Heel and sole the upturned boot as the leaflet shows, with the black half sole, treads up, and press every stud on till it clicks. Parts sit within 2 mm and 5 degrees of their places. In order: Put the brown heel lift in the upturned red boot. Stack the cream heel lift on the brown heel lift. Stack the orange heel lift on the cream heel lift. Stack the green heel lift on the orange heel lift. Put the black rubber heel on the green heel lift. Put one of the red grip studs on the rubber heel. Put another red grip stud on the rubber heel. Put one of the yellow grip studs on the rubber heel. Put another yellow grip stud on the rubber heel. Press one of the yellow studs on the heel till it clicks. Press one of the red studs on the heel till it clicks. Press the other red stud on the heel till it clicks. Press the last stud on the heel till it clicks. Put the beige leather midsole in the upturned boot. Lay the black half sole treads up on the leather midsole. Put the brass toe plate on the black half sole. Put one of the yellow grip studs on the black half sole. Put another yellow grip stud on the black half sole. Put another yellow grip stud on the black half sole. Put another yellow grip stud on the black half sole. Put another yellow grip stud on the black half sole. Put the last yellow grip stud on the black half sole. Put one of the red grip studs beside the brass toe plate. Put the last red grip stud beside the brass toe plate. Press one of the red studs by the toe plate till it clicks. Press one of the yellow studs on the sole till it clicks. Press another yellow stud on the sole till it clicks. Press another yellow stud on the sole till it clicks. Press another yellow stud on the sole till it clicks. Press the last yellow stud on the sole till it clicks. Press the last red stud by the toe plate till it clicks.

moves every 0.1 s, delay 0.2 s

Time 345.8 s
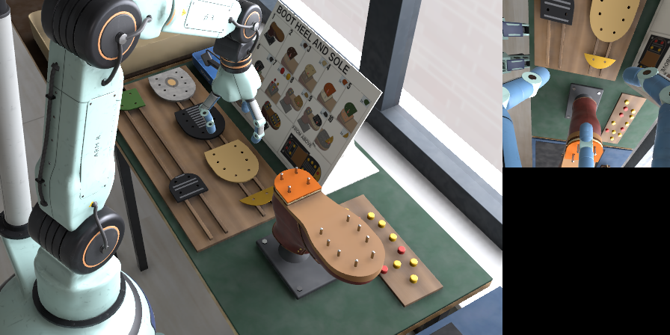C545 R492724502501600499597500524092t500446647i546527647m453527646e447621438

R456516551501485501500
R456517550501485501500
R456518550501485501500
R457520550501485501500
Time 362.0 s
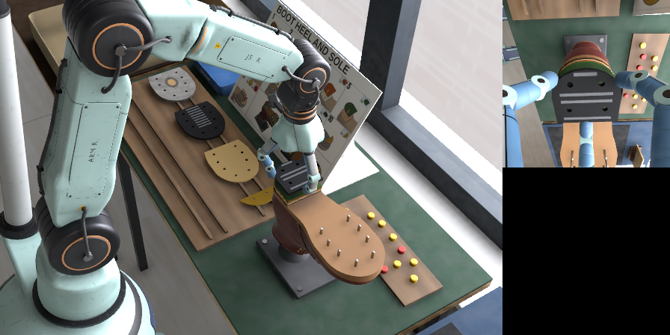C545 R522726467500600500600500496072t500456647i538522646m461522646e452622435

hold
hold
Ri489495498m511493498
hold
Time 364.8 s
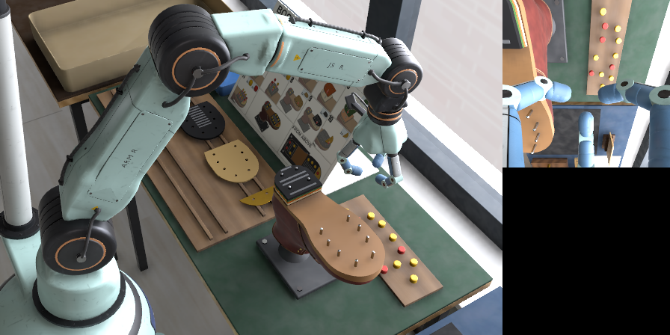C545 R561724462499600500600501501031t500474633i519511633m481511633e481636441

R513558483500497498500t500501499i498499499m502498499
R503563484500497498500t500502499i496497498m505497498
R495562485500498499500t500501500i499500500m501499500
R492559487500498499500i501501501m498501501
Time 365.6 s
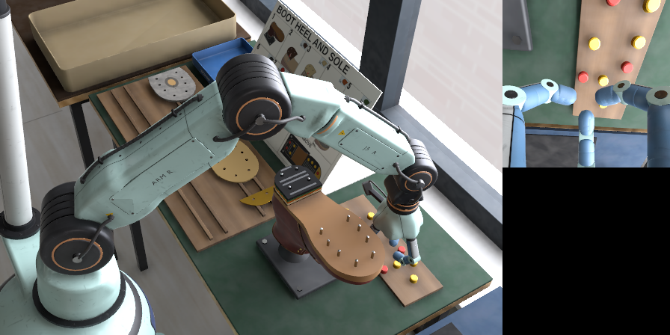C545 R572769450500600500600500508024t500479632i517510632m483510632e501656440

R500500500
hold
R500502500
R500512500
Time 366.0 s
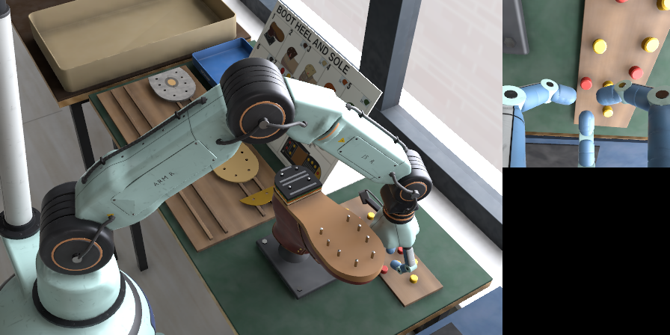C545 R571773449501600500600499508025t500479632i518511632m482510633e502657440

R500523501500500501500
R500526501
R500521500
R500512500
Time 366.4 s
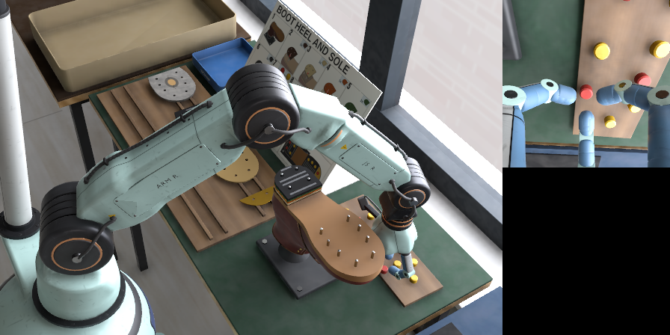C545 R571779450500600500600500508025t500479632i518511632m482511633e504660440

hold
hold
Rt500505501i497498501m504498501
hold
Ri496498501
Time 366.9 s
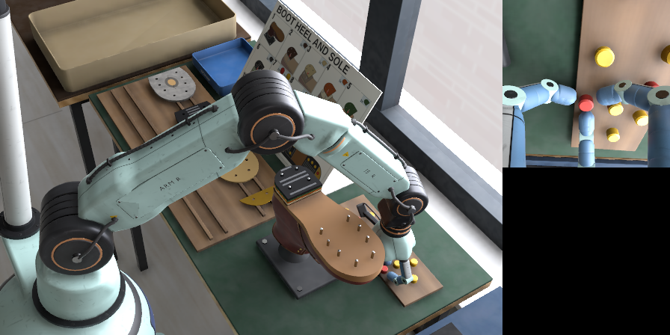C545 R571783449500600500600500508025t500479632i518511632m482510632e506663441

Rt500504500i496497500m504497500
Rt500504500i496497500m504497500
Ri496497500m504497500
Rt500500499i499499499m501499499
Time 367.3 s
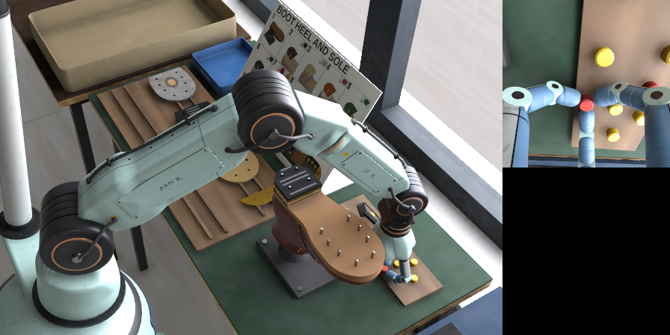C545 R571783450500600500600500508016t500484633i514508633m486508633e506663441

Rt500502497i495497496m505497496
Rt500505496i492496494m508496494
hold
Ri492496495
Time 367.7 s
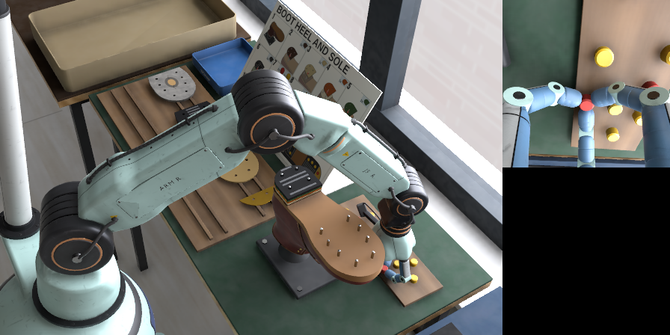C545 R571783450500600500600500508013t500486632i513507632m488507632e506663441

hold
Rm507496495
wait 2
R500490500
R500476501
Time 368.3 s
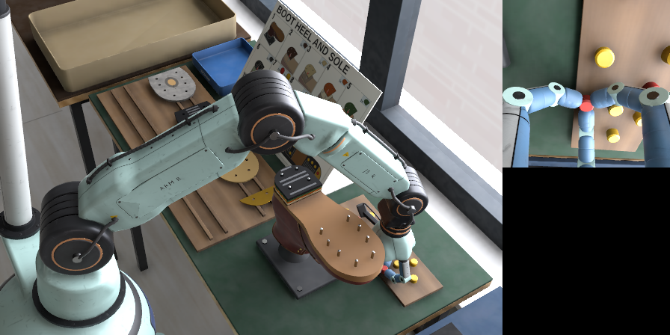C545 R571784450500600500600500508011t500486631i512507631m489507631e506663441

R499459503500502500500
R498447507500504500500
R494440510500505500500
R488438512500506501500
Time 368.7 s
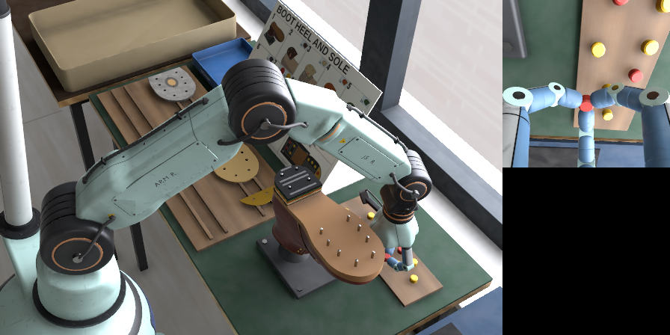C545 R571771450500600500600500506011t500486631i512507631m489507631e503658440

R481437515500507501500
R474441517500507501500
R465447520500506501500
R458453522500506501500
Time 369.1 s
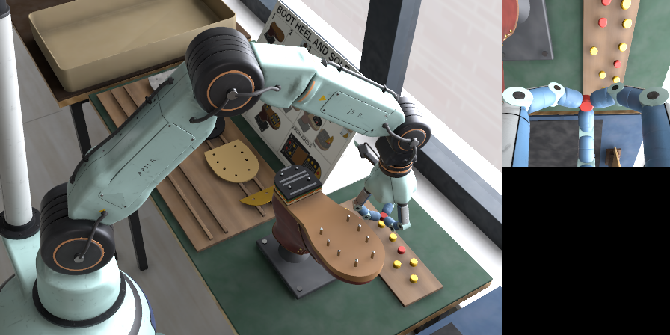C545 R565744456500600500600500497011t500486631i512507631m489507631e490644440

R450463522500507501500
R444473523500507501500
R443487522500506501500
R446498520501505501500
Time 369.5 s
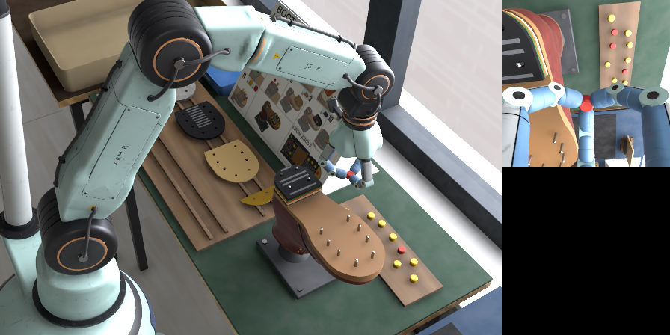C545 R546726466501600500599499487011t500486631i512507631m489507631e472630440

R459507514501503501500
R474511508
R488508504500501501500
R496503502
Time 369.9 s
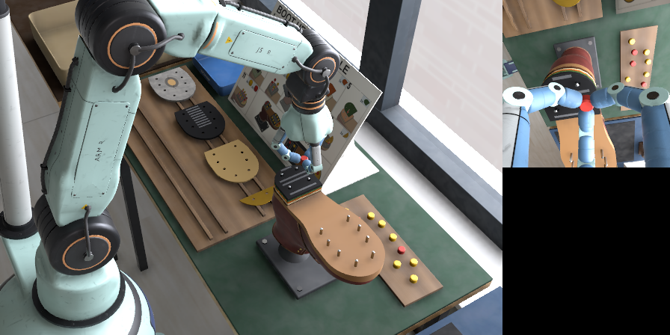C545 R525725473501600500598499481011t500486631i512507631m489507631e456623438

R499501501500500501500
hold
hold
R500502499
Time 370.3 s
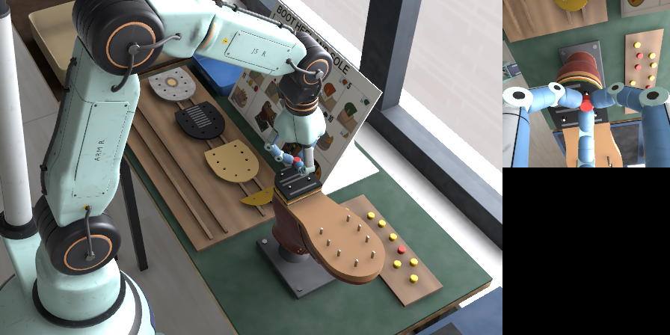C545 R523727474500600500598500481011t500486631i512507631m489507631e455623438

R500504500
R500506500
R500507500
R501506500
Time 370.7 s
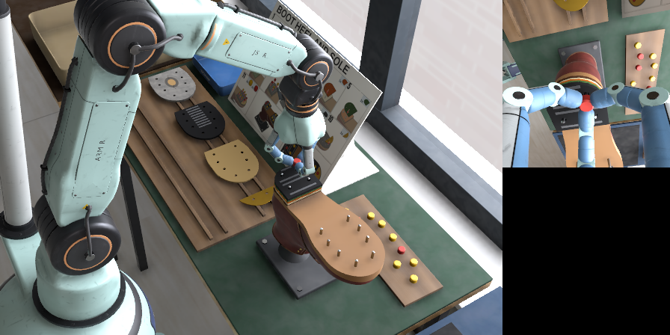C545 R523728474500600500598500481011t500486631i512507631m489507631e456623438

R501505500
R500503500
hold
hold
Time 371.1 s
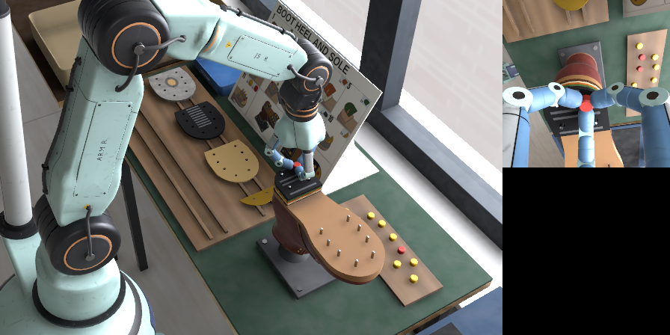C545 R524730473500600500598500481011t500486631i512507631m488506631e457624438

hold
Rt500502499i497498498m504498498
Rt500499500i499500500m501500500
Rt500498500i502501500m498501500
Rt500496500i503502500m496502500
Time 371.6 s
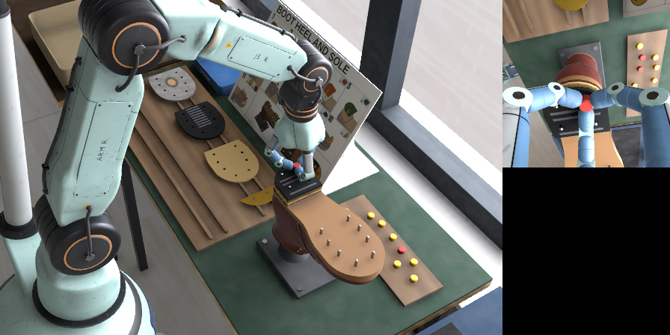C545 R524730474500600500598500481011t500486632i512507631m488507631e457624438

Rt500496500i504502500
Ri503502500
Rt500498500m498502500
Ri502501501m498501501
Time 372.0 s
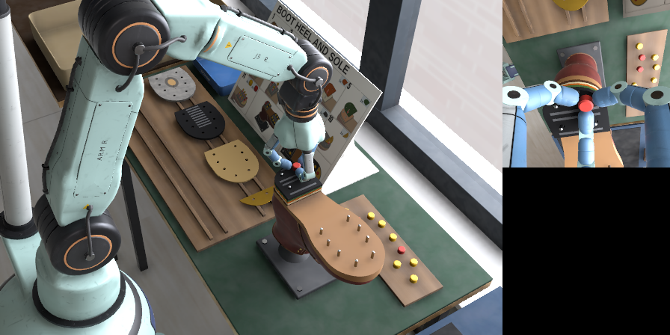C545 R524730474500600500598500481019t500482632i515509632m485508632e457624438

R500496500t500498501i502501501m498502501
R501489500
R506485502500499500500
R516485504500497500500
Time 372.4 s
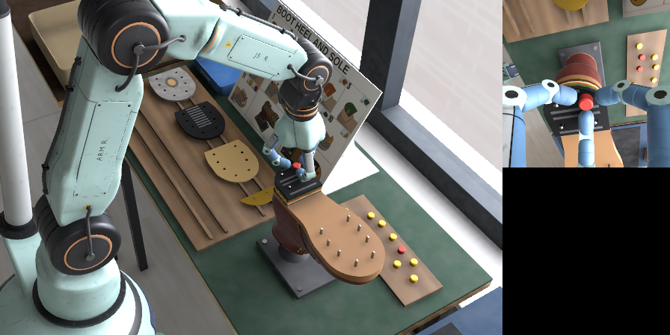C545 R524729474500600500598500481024t500480632i517510632m483510632e457624438

R529490508500494500500
R541499511500489500500
R547511512500485500500
R547523512500483500500
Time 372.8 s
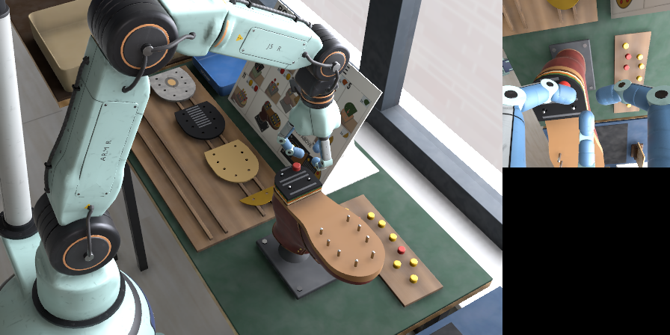C545 R533724476500600500599500488025t500479633i518510632m482511633e460625440

R543535512500482499500
R535546510500482499500
R527553507500482499500
R520556505500481499500
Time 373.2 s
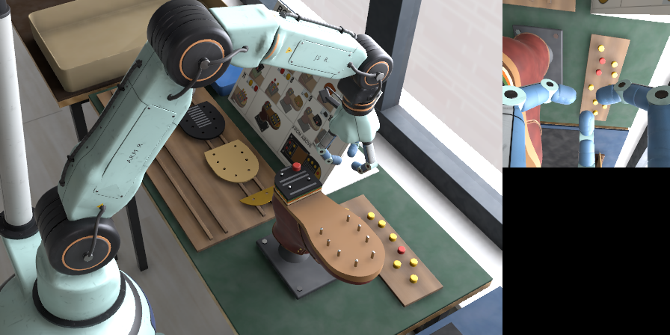C545 R552735481499600500599501513025t500479633i518510632m482511633e478636447

R514558504501482499500
R509556503501483499500
R504547501500487499500
R501536500500492499500
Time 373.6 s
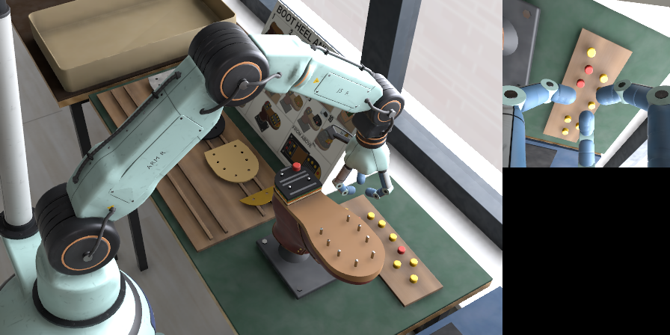C545 R560759483498600500592502539025t500479633i518510632m482511633e491650453

R500522500
R500509500
hold
hold
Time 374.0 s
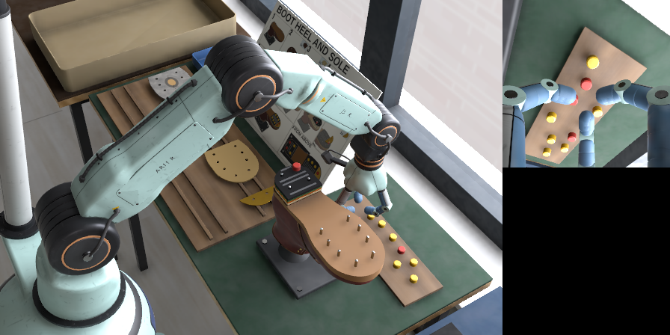C545 R561773483499600500587501548025t500479633i518510632m482511633e497658456

R500512500500500499500
R500524500
R500527500
R501521500501500499500
